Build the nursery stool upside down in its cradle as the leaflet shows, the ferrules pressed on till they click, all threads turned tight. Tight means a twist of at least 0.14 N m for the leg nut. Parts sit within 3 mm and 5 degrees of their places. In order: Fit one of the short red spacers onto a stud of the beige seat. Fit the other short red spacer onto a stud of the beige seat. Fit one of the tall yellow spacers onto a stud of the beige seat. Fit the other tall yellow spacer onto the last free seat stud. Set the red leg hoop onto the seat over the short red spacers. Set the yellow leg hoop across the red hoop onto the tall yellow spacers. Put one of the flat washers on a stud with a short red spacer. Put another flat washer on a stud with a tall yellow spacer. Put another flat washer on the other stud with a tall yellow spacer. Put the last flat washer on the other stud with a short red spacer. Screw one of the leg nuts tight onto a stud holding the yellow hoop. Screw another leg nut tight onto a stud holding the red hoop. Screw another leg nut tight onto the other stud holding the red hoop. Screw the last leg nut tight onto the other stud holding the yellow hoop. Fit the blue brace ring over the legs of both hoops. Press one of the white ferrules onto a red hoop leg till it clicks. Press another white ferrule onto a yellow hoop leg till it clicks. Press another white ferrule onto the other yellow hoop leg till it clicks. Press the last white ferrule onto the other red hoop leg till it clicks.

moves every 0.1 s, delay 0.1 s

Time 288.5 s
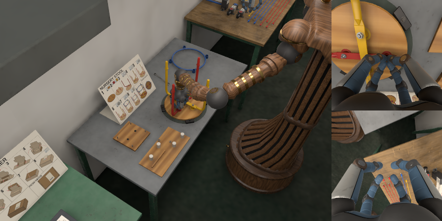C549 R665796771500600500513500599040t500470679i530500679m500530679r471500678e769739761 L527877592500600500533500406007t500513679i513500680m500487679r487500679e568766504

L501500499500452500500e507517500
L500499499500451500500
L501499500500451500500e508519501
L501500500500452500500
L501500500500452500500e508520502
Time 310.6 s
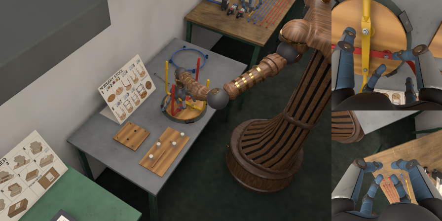C549 R665796771500600500513500599040t500470679i530500679m500530679r471500678e769739761 L527874592500600500537500407031t500533664i637500665m500483663r366500667e568765504

Lt500494499
Lt500494499
Lt500493499
Lt500494500
Lt500495500
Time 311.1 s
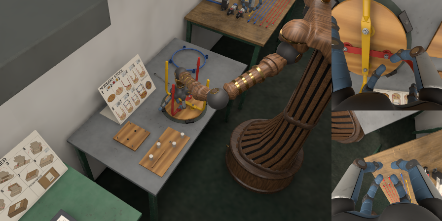C549 R665796771500600500513500599040t500470679i530500679m500530679r471500678e769739761 L527874592500600500537500407023t500524663i646500658m500482663r360500663e568766504

Lt500495500
Lt500499499m500502498r494500495
Lt500496497i496500503m500507495r497500497
Lt500498500i500500499m500499500r495500496
Lm500498502r497500497
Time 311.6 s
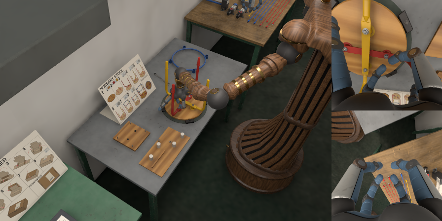C549 R665796771500600500513500599040t500470679i530500679m500530679r471500678e769739761 L527874592500600500537500407013t500518661i643500660m500486660r357500660e568766504

Li503500498
hold
Le502506501
Le508519499
Le512528498
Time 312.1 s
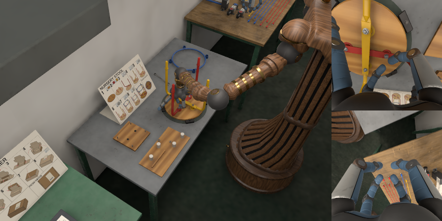C549 R665796771500600500513500599040t500470679i530500679m500530679r471500678e769739761 L527873592500600500537500407015t500518663i646500657m500483663r354500658e569766503

Le514531499
Le514531501
L501500500e514531503
Le514530504
Le515529506
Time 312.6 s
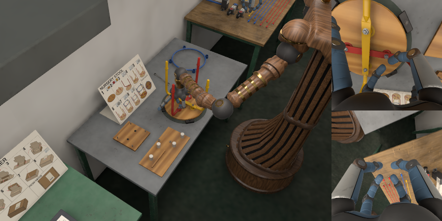C549 R665796771500600500513500599040t500470679i530500679m500530679r471500678e769739761 L527874592500600500537500407015t500518663i646500658m500483663r354500658e577783502

Le515529507
Le515528509
Le515527510
Le515526512
Le515526513
